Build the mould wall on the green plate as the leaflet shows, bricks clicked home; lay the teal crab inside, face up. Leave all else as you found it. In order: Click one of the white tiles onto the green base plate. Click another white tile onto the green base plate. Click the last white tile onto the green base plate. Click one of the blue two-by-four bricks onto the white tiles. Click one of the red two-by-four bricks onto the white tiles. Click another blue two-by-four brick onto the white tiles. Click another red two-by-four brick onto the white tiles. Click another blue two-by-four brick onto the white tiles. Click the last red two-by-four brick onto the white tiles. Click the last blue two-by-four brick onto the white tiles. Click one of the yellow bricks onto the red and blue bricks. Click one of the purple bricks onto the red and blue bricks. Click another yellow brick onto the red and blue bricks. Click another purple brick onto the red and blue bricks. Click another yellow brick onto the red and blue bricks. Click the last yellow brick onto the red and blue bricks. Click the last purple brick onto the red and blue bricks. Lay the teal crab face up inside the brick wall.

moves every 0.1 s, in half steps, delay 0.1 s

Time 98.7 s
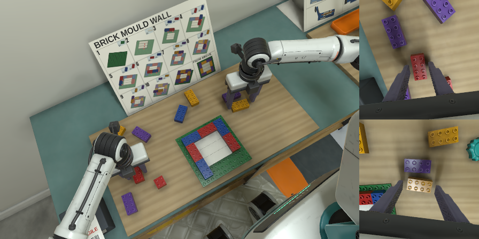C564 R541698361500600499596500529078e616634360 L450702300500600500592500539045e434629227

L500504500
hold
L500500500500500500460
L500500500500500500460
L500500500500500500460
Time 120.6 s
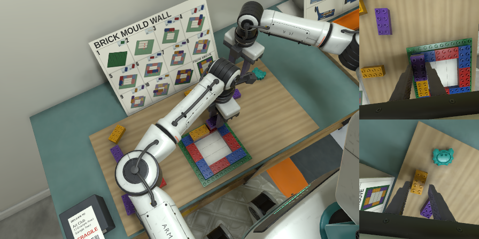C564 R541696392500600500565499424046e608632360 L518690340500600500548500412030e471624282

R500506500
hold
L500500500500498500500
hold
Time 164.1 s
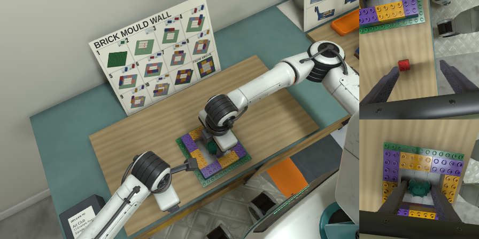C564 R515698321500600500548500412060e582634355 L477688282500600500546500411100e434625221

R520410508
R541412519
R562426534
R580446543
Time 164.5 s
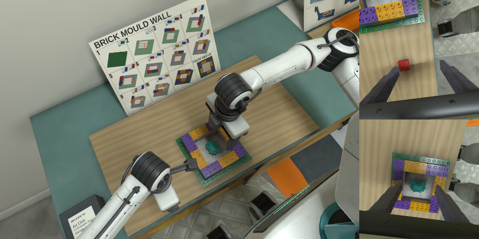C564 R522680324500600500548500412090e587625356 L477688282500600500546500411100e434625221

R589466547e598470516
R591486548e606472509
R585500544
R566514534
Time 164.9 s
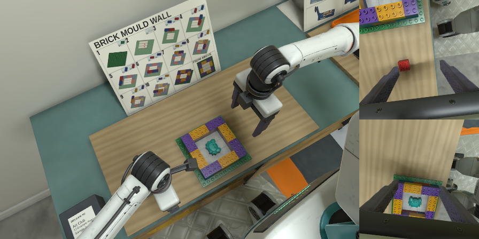C564 R540674334499600500548501412100e607619360 L477688282500600500546500411100e434625221

R543522523
R519516511
R506506504
hold
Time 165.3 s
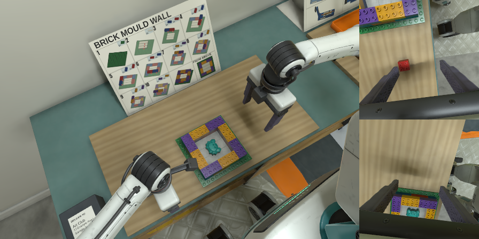C564 R548677338500600500548500412100e619622360 L477688282500600500546500411100e434625221

hold
hold
hold
hold
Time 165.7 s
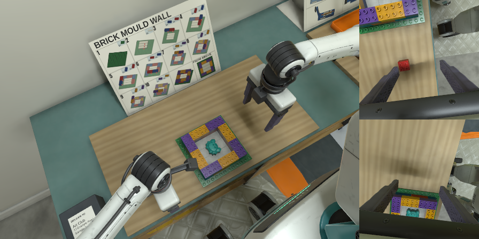C564 R548677338500600500548500412100e619622360 L477688282500600500546500411100e434625221

hold
hold
hold
hold
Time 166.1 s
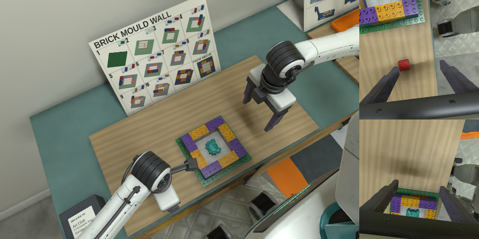C564 R548677338500600500548500412100e619622360 L477688282500600500546500411100e434625221

done
